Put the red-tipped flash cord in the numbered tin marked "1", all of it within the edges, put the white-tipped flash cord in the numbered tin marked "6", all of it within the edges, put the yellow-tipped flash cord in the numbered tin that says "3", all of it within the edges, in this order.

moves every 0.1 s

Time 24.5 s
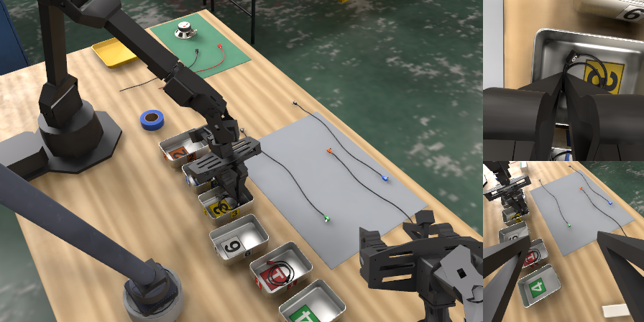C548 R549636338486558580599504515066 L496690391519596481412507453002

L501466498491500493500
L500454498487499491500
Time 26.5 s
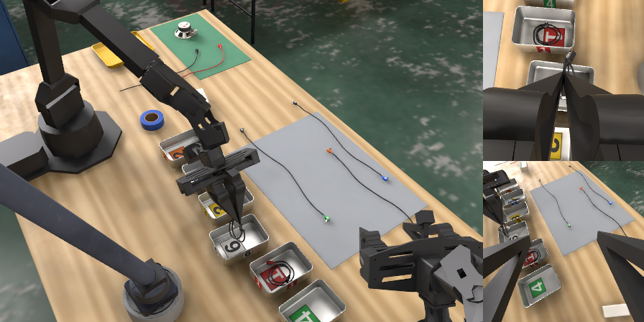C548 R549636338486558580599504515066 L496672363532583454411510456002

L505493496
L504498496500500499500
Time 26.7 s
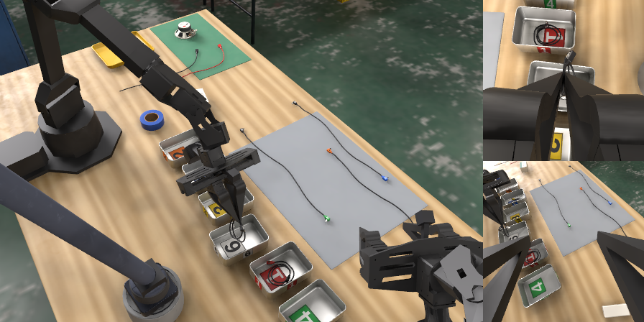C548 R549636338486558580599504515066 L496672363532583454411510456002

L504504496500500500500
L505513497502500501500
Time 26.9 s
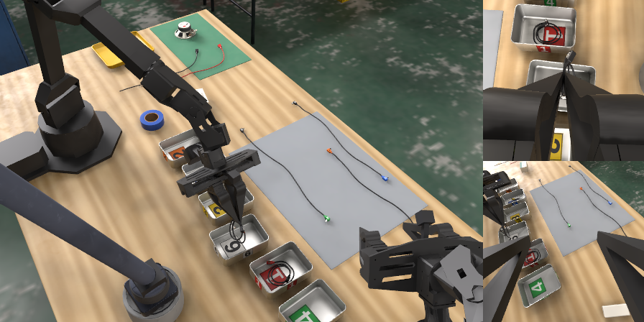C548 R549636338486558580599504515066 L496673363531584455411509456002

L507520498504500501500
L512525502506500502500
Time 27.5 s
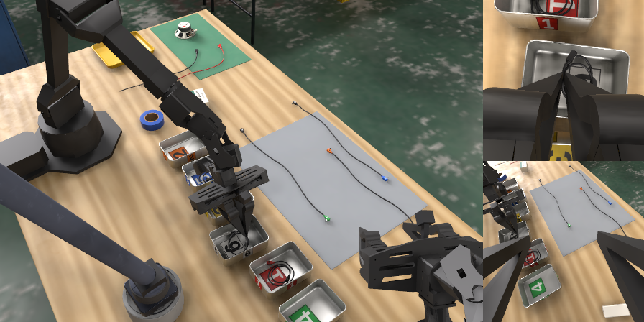C548 R549636338486558580599504515066 L500687366526589464410508457002

L511505502502499500524
L507500499
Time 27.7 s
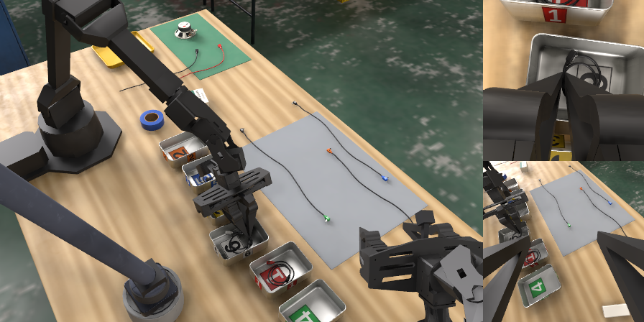C548 R549636338486558580599504515066 L501689366526590466411509456006

hold
hold
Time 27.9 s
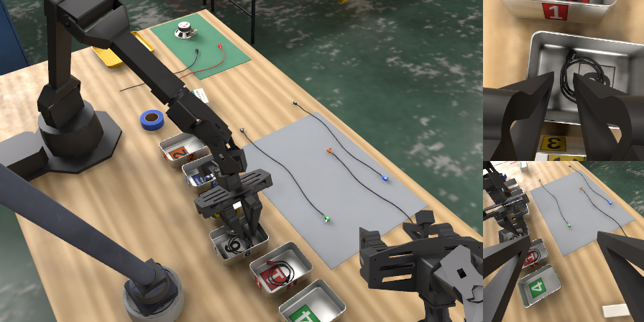C548 R549636338486558580599504515066 L501690367525591466410508456024

hold
hold
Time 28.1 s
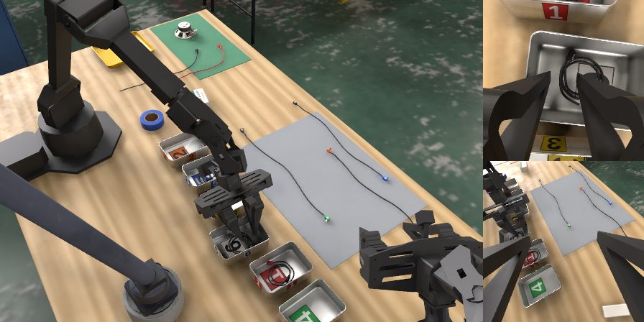C548 R549636338486558580599504515066 L501690367525591466410508456026

hold
hold
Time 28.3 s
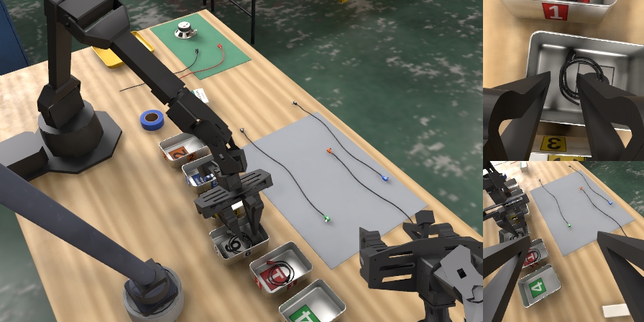C548 R549636338486558580599504515066 L501690367525591466410508456026

L503485499497500498500
L502475500495500497500
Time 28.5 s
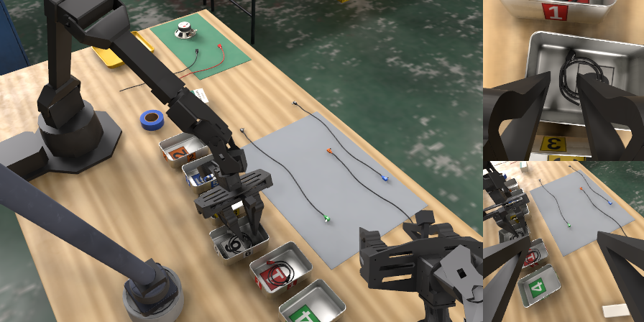C548 R549636338486558580599504515066 L501689366525591466410508456026

L500463504492500495500
L498451509490500494500
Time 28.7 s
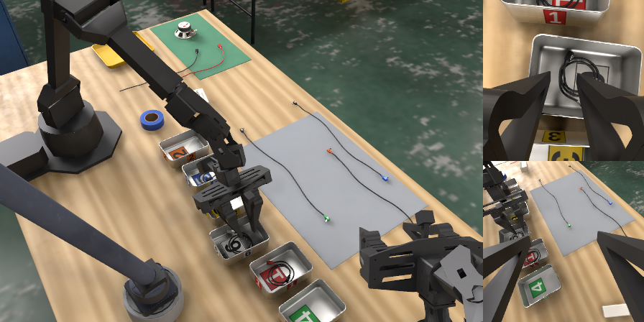C548 R549636338486558580599504515066 L500686367526589463410508457026

L494450520490500494500
L488455534490499495500
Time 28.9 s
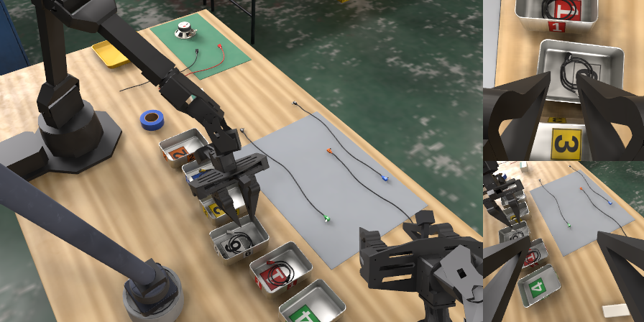C548 R549636338486558580599504515066 L499679370528587458410508457026

L482465549
L478474560494498498500
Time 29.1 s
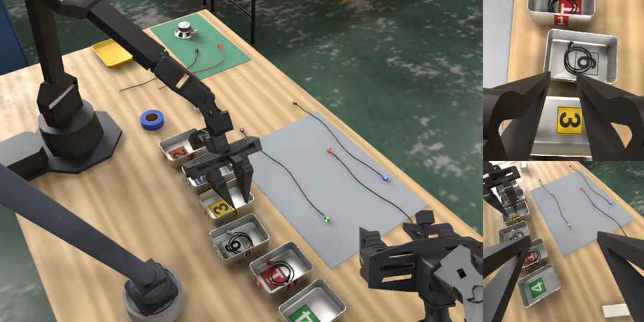C548 R549636338486558580599504515066 L496675378529585456410508457026

L475482567496498500500
L473488570498499501500
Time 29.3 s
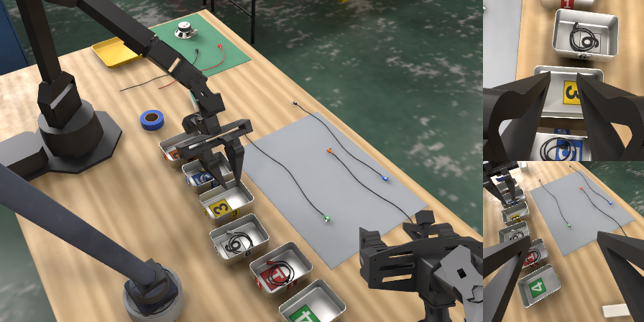C548 R549636338486558580599504515066 L491674389528584455410507457026

L474494570501499502500
L475500566504500503500
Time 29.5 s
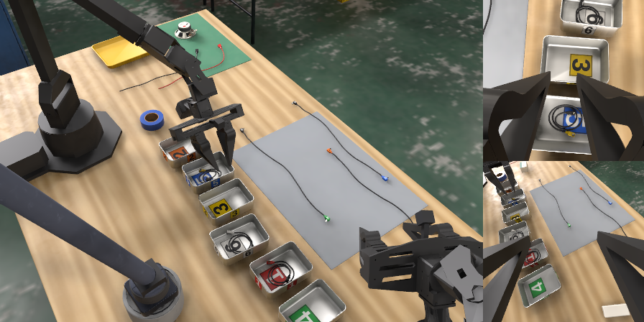C548 R549636338486558580599504515066 L487674401527585455410506457026

L480509554506499504500
L486515539508499505500
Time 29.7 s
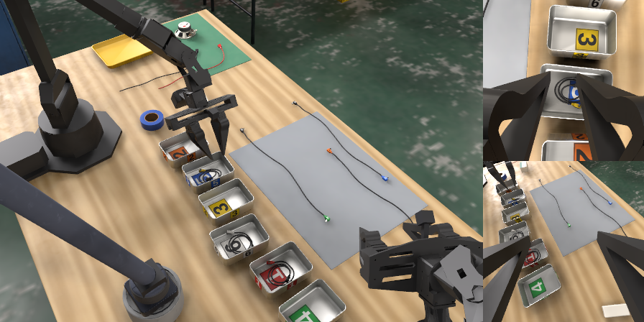C548 R549636338486558580599504515066 L484676409524588459410504456026

L495515520508499503500
L503511505506500502500
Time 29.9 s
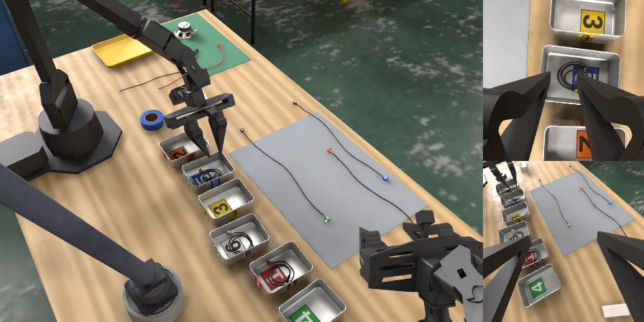C548 R549636338486558580599504515066 L482679413522590463410504456026

L506507499504501500500
hold
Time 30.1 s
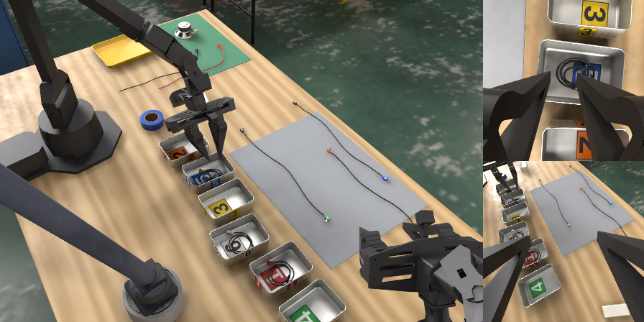C548 R549636338486558580599504515066 L482681412521591464410503456026

hold
hold
L506498499501500499500
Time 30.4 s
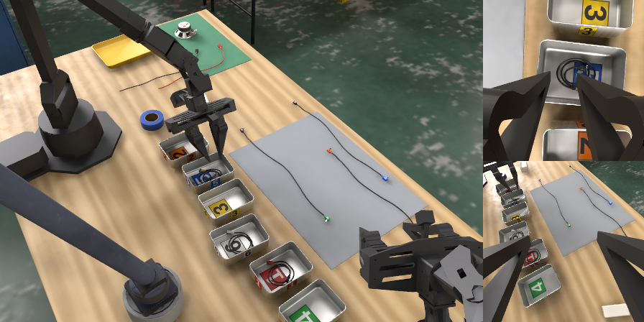C548 R549636338486558580599504515066 L482681412521591465410504457026

L506502499502500499500
L508507497504500500500
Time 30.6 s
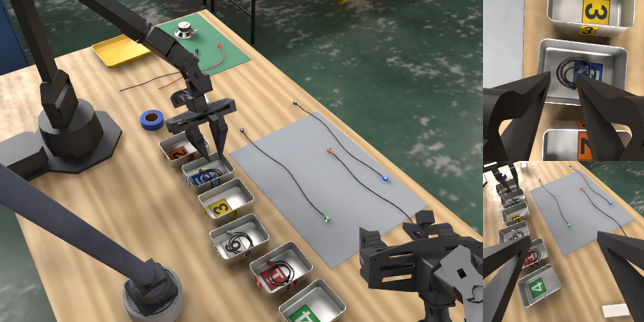C548 R549636338486558580599504515066 L483681412520592465410504457026

L511512496506500499500
L512515495507500499500
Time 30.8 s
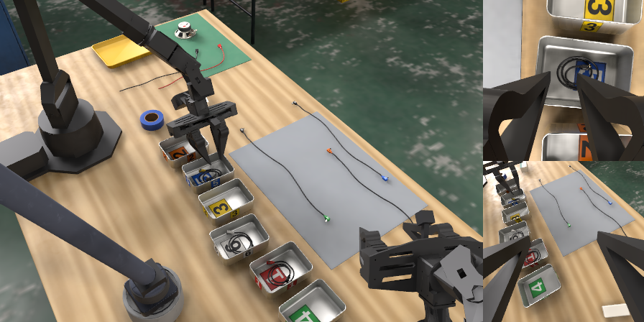C548 R549636338486558580599504515066 L483684412519593468410504457026

L511515495508500499500
L510512496506500499500
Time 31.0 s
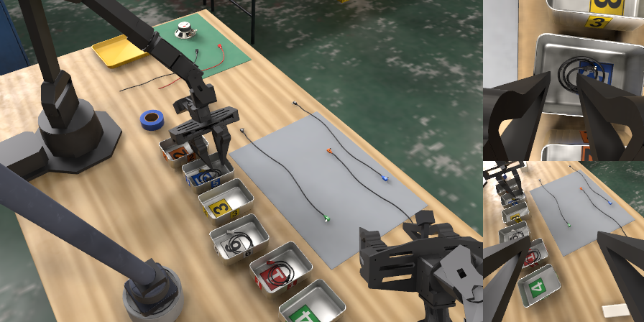C548 R549636338486558580599504515066 L484687412518594472410505457026

L509508497505500499493
L508501498
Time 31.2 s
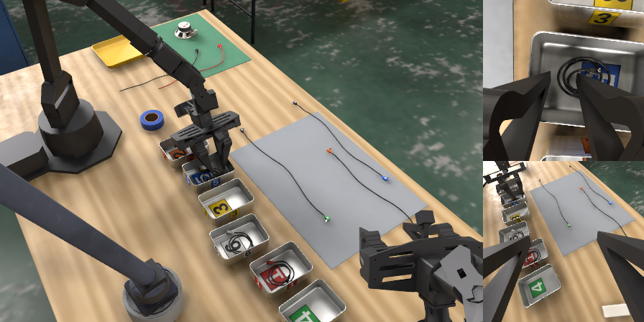C548 R549636338486558580599504515066 L485690411518595475410506457021

L507497499
L506495499500500498482
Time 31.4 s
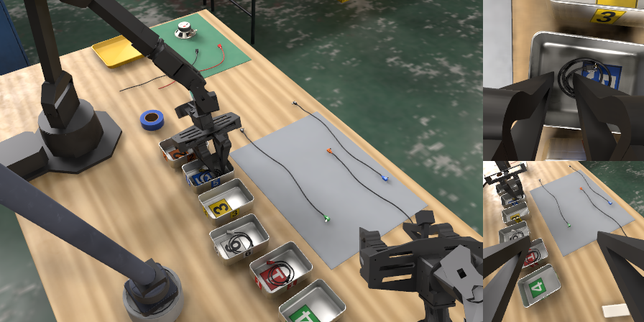C548 R549636338486558580599504515066 L485690411518596476410506457019

hold
hold
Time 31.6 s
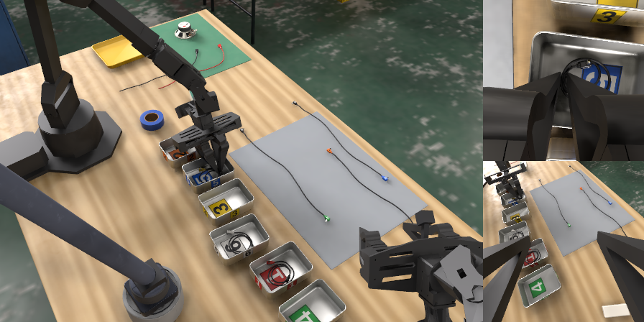C548 R549636338486558580599504515066 L485690411518596477410506457006

L505495499
hold
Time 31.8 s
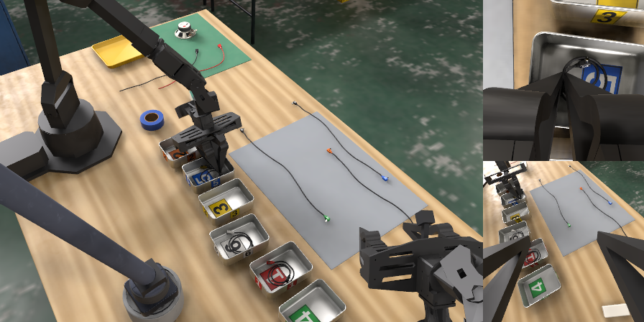C548 R549636338486558580599504515066 L485690411518596476410506457002

hold
L505495499
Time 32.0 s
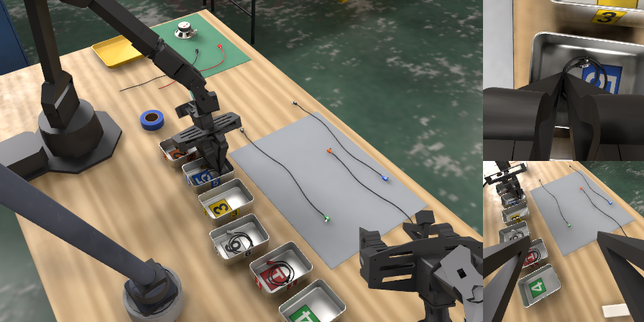C548 R549636338486558580599504515066 L485690411518596476410506457002

L504493499
L502485499497500497500
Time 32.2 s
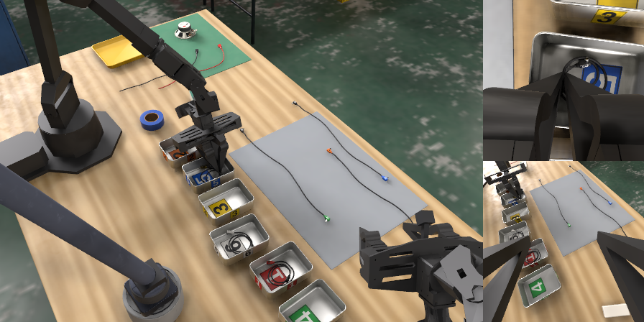C548 R549636338486558580599504515066 L485690411518596476410506457002

L500475500494500496500
L498461500490499494500
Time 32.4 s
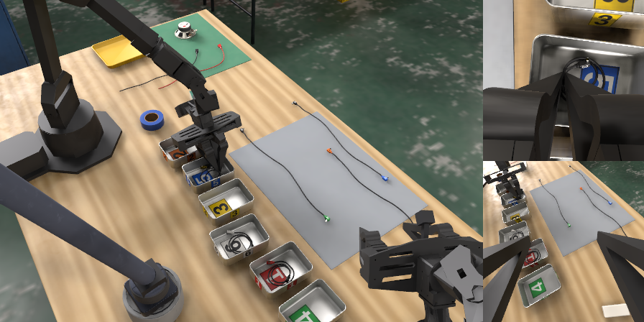C548 R549636338486558580599504515066 L485688411518595475410506458002

L497451498487498493500
L499445491485498492500
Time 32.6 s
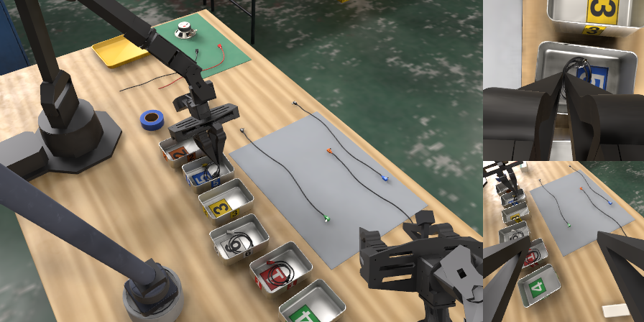C548 R549636338486558580599504515066 L484682411521593469410506457002

L503447480486498492500
L509458463488497492500
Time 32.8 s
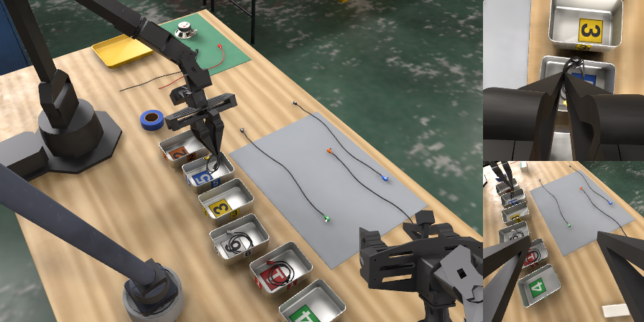C548 R549636338486558580599504515066 L484676410524590464411506456002

L516471448490497492500
L520483441494498492500
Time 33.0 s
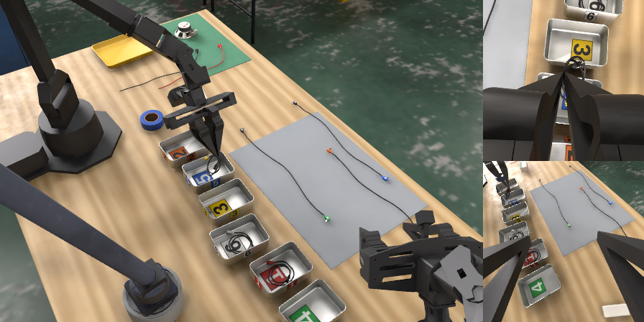C548 R549636338486558580599504515066 L485671402528587458412505453002

L519492445
L515500459500500496500
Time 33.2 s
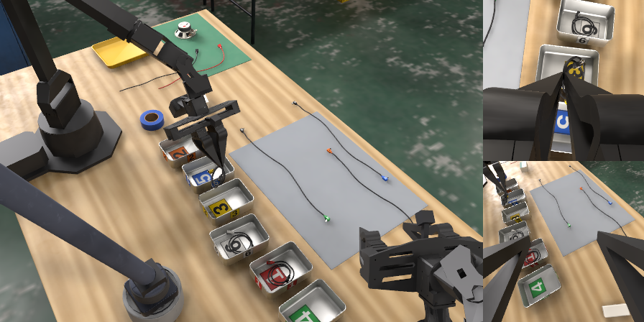C548 R549636338486558580599504515066 L488670393530585457412507452002

L512501473501500497500
hold
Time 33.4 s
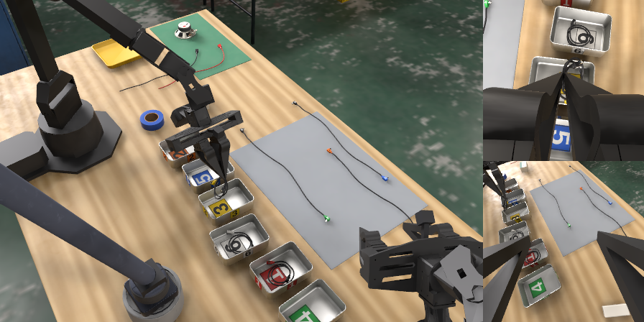C548 R549636338486558580599504515066 L489671388531585457412508453002

L507496493
hold
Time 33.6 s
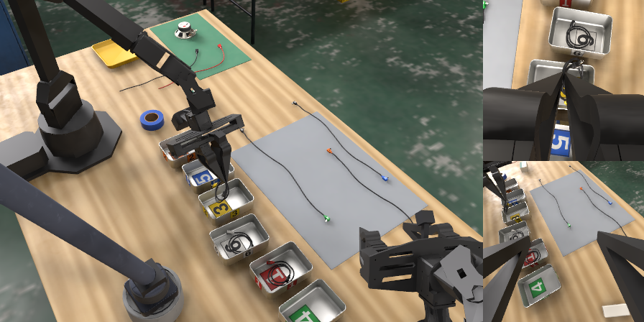C548 R549636338486558580599504515066 L489671387531585458412508453002

hold
hold
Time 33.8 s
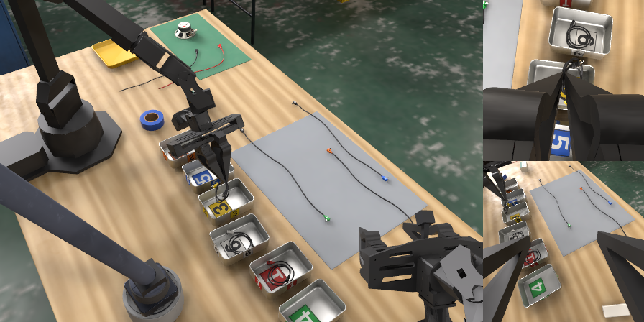C548 R549636338486558580599504515066 L489671387531585458412508453002

hold
L504500497499500499500
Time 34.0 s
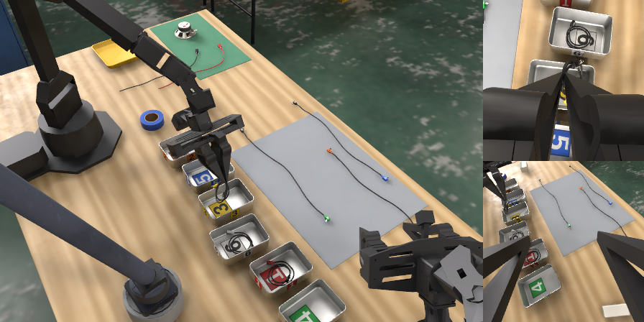C548 R549636338486558580599504515066 L489671387531585458412508453002

L502507496500500500500
L502517496501501500500
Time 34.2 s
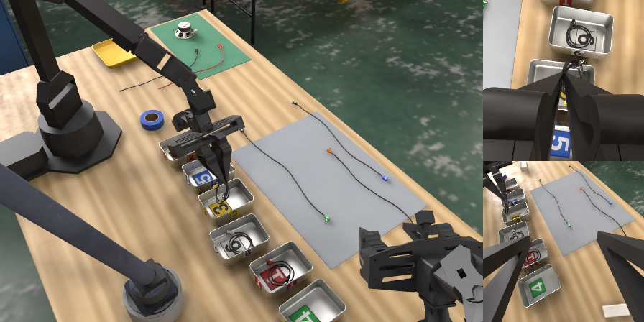C548 R549636338486558580599504515066 L490672387531585458412508453002

L504524497502501501500
L509528501504500502500
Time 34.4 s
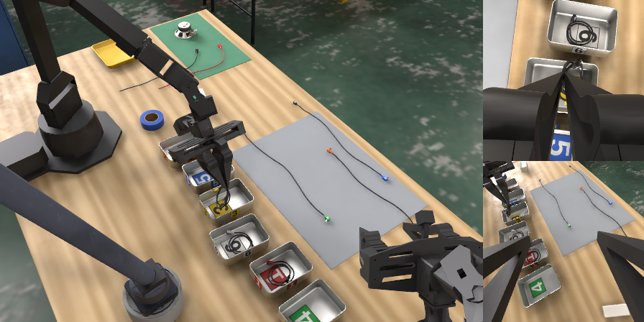C548 R549636338486558580599504515066 L490675386530586459412508453002

L515528505505498502500
L519523506505498501500
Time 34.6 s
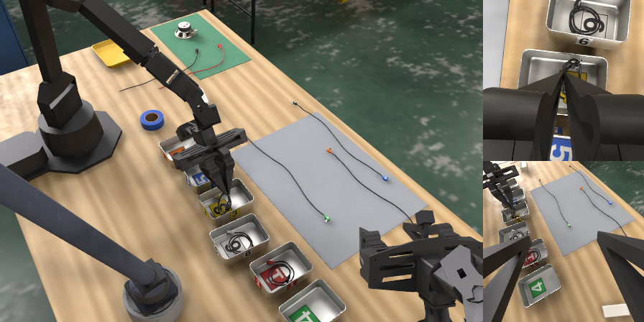C548 R549636338486558580599504515066 L490681387528588461412507454002

L520518506505499500500
L517512505504499500500
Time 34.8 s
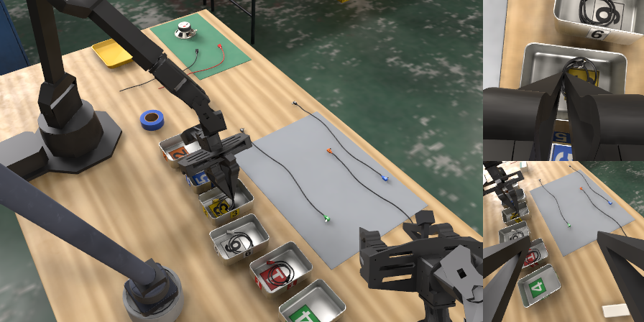C548 R549636338486558580599504515066 L493686388526590465412507453002

L513506503502499499524
L510501501
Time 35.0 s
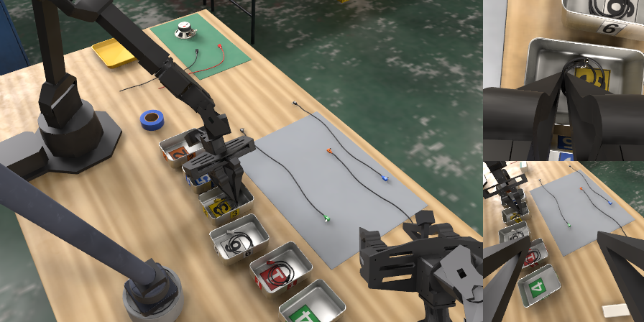C548 R549636338486558580599504515066 L494688389525591466412507453003

L508498500500500498500
hold
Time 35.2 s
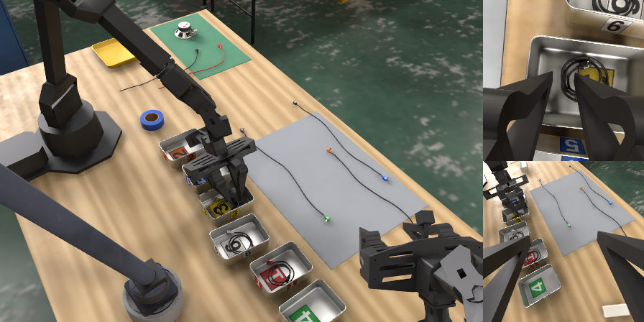C548 R549636338486559580599504515066 L494689389525591467412507453026

hold
hold
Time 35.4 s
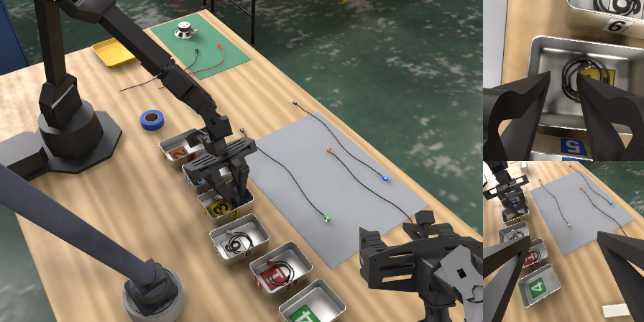C548 R549636338486559580599504515066 L495689389525591467412507453026

hold
hold
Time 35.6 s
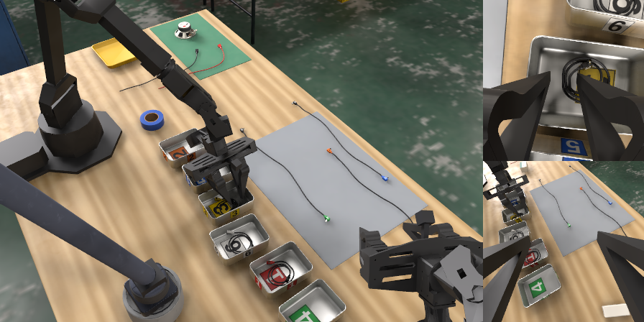C548 R549636338486559580599504515066 L495689389525591467412507453026

hold
hold
L504487499498500498500
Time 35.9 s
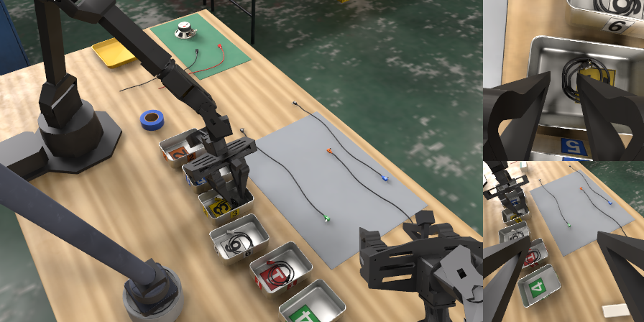C548 R549636338486559580599504515066 L495689389525591467412507453026

L502479500496500497500
L500467501493500496500
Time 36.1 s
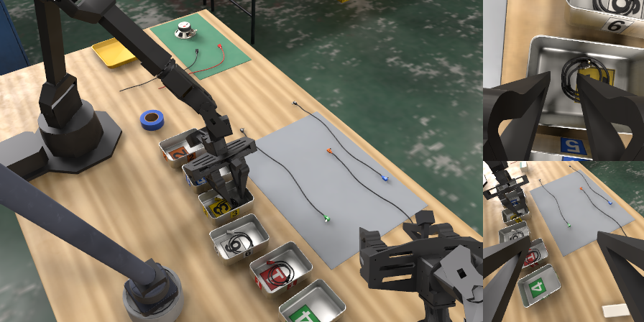C548 R549636338486559580599504515066 L494689389525591466412507453026

L498455504492499494500
L492448510492497494500
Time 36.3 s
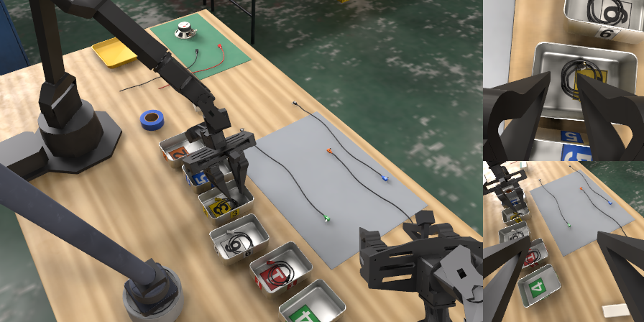C548 R549636338486559580599504515066 L494686389526590464412507454026

L485444515494495495500
L478442521496494496500
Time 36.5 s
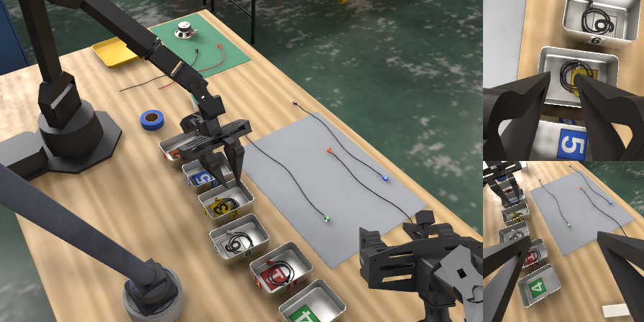C548 R549636338486559580599504515066 L492677392529587460413507451026

L472442526498493496500
L470446529499493496500
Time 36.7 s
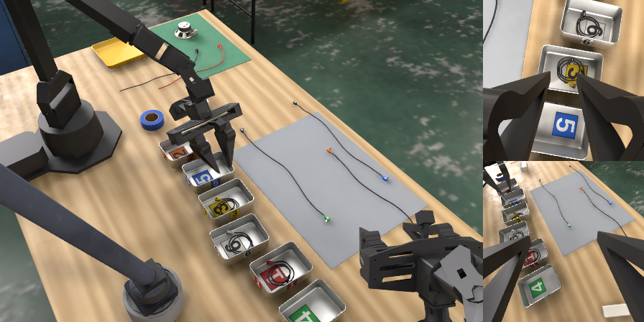C548 R549636338486559580599504515066 L488668395532586460415507448026

L471451528500493497500
L476461523500495497500
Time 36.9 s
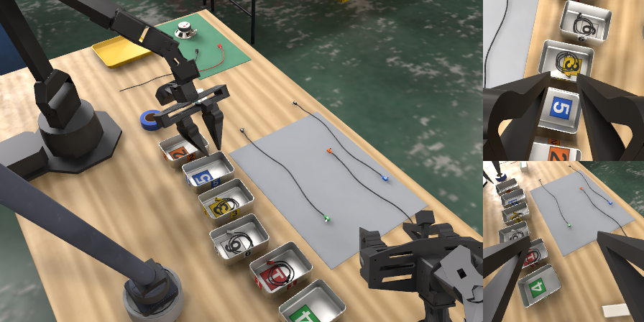C548 R549636338486559580599504515066 L483661399535586462418508444026

L482472517500496498500
L490482510
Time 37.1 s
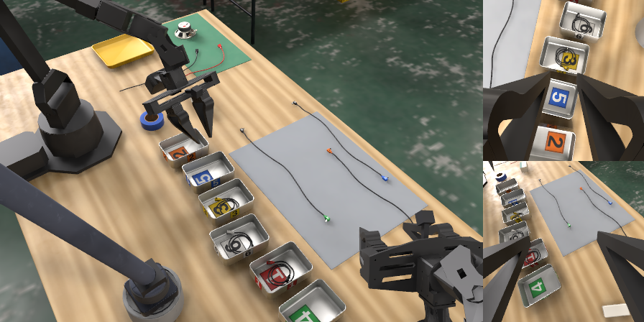C548 R549636338486559580599504515066 L479656402536586463419509442026

hold
hold
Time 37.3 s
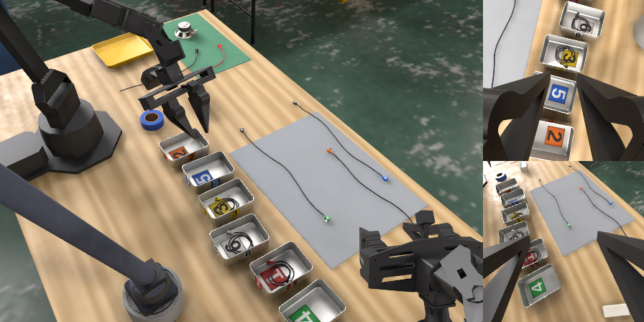C548 R549636338486559580599504515066 L478655403536586463419509441026

hold
L500494501
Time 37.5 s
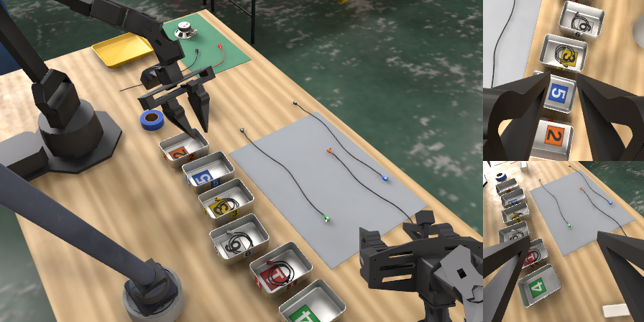C548 R549636338486559580599504515066 L478655403536586463419509442026

hold
hold
